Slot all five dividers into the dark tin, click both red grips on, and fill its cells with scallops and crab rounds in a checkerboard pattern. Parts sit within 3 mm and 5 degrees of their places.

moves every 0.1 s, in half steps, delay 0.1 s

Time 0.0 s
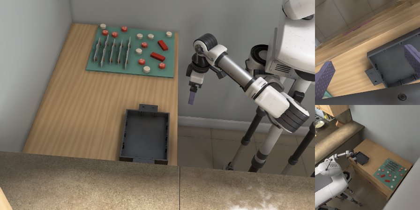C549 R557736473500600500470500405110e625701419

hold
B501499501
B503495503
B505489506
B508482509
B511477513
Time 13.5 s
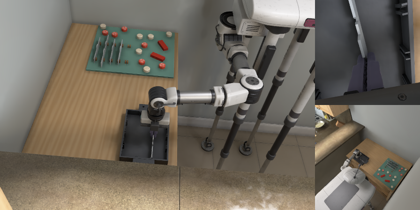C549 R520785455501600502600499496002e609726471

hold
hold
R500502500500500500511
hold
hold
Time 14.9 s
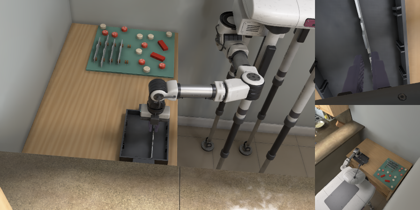C549 R519775457501600501600499496013e608721472

R455488591500500500503
R452496602
R450496606
R448498607
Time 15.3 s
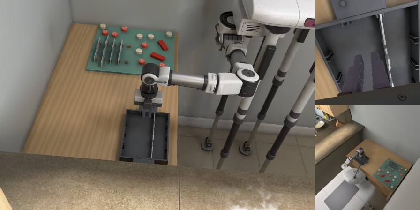C549 R511772474501600500600499496013e601718472

R448498605
R448498605
R450498606
R450498608
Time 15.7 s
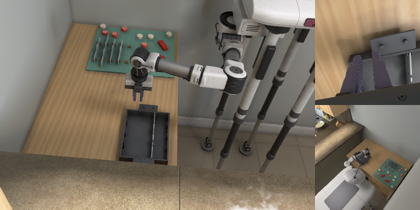C549 R501771495501600500600499496016e589716474

R448498605
R448498605
R448498605
R448498605
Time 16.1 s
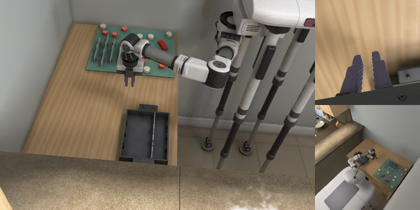C549 R490771517501600500600499496016e573715479

R448498605
R448498605
R448498605
R448496605
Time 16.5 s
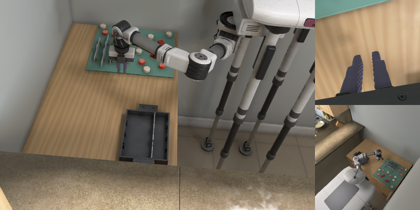C549 R480770538501600500600499496016e555714488

R448496605
R448498605
R448498605
R447498605
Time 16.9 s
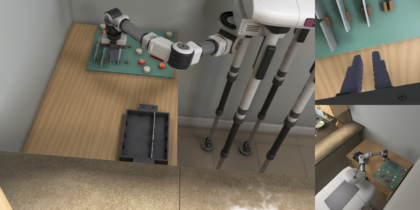C549 R469770562501600500600499496016e536713506

R450498602
R451502596
R460508582499500502500
R469516559
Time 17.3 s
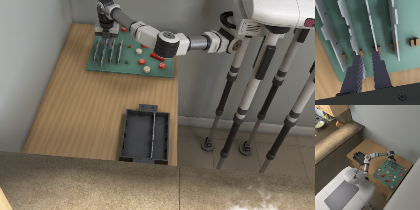C549 R459770582501600500600499496016e524714523

R481518536
R491516516
R498510506
R500506500
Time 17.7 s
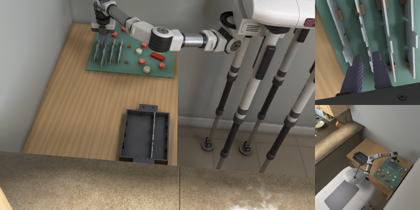C549 R456773589501600499600499496016e522716528

hold
hold
hold
R502516501
R503532503
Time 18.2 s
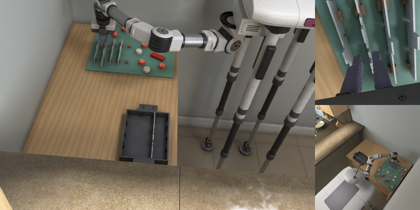C549 R456774589501600500600499496016e522716528

R503544503
R502542501
R503532499
R500522500
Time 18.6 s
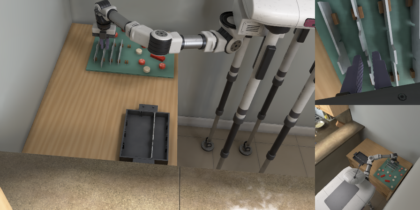C549 R456781590501600499600499496016e521720527

R500512500
hold
R500500500
R500498500500500500484
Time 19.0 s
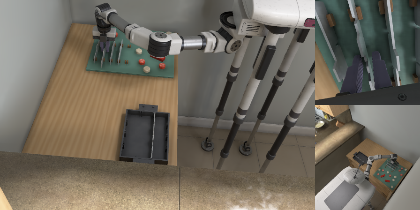C549 R456784590501600499600499496016e521721527

hold
hold
hold
hold
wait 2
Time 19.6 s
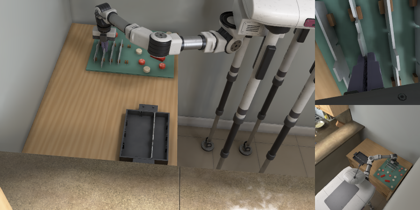C549 R456784590501600499600499496002e521721527

hold
R500492500
R500480500
R500460500
R501446498
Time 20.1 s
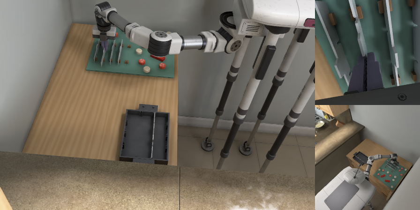C549 R456781590501600499600499496002e521720527

R504440487
R511444470
R522460444
R529476421
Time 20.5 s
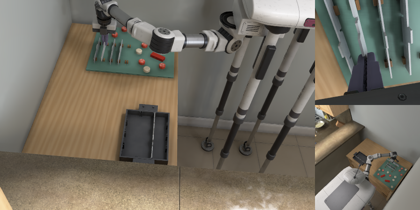C549 R458769584500600500600500496002e525714522

R537492402
R540498393503500499500
R543502390
R541500389
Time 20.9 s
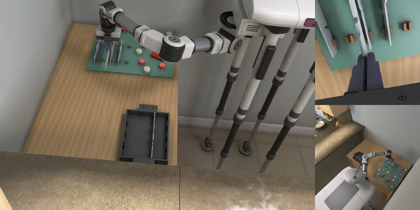C549 R466768563500600501600500496002e536713505

R541500389
R541500389e569510433
R543502390501500498500
R540502391
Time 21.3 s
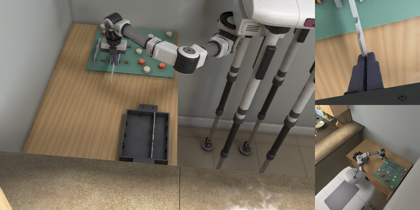C549 R473768544500600501600500496002e547714494

R541500389
R541500389500500500500
R541500389
R541500389
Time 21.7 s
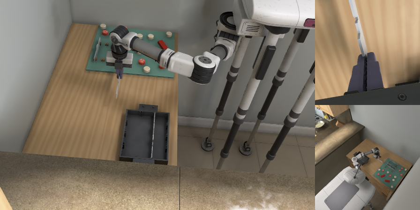C549 R481769521501600502600499496002e562715484

R539498388
R539500388
R540500391502500501500
R541500389
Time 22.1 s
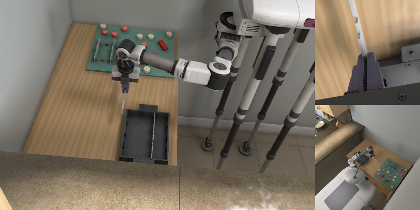C549 R489769499501600502600499495002e575716477

R541500389
R539500388
R541500389
R540500391501500498500
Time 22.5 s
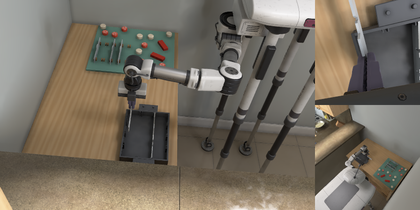C549 R497769477500600504600500495002e586718474

R535508402
R527516418
R519526445
R512528468
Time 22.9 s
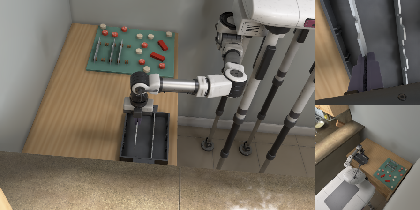C549 R504771458501600505600499495002e592720473

R504524487
R501514496
R500506500
hold
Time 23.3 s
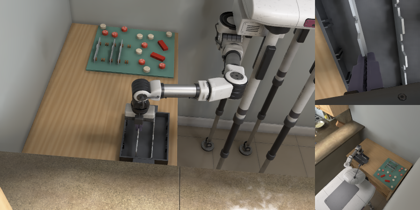C549 R505775455501600504600499495002e593722472

hold
R499500502
R501502503
R501506504
R501508503
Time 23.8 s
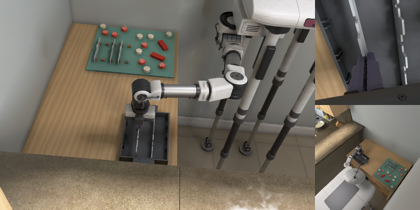C549 R505776456501600504600499495002e593723472

R502508501
R500506500
R500506500
R500508500
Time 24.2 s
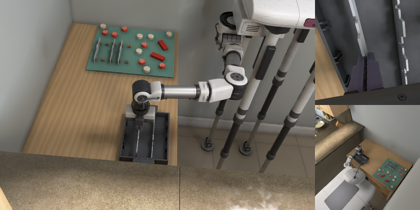C549 R505777456501600504600499495002e593723472

R501510498
R501510498
R501510498
R500510500497500501500
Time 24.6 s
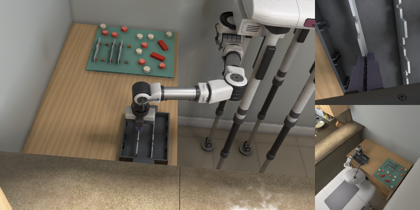C549 R505779456501600504600499496002e593724472

R500512500
R499512502496500501500
R499512502
R499510502496500499500
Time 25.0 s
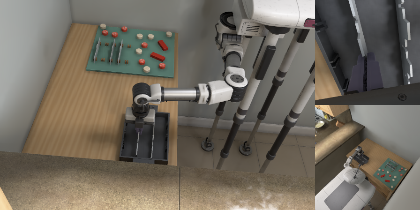C549 R505781456501600502600499496002e594725472

R502512501
R500512500
R500512500
R500512500
